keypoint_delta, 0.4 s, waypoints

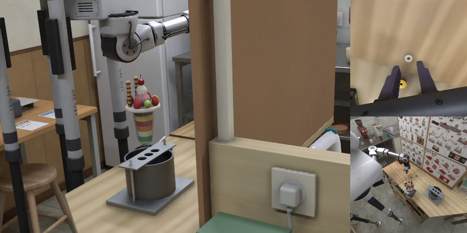R 131 482 1505, -1 100 0, 100 1 -2, 30. Base. Camera 551, -2 29 96, 100 6 0

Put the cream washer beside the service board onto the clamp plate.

R499546500500501501500501501 B500500500
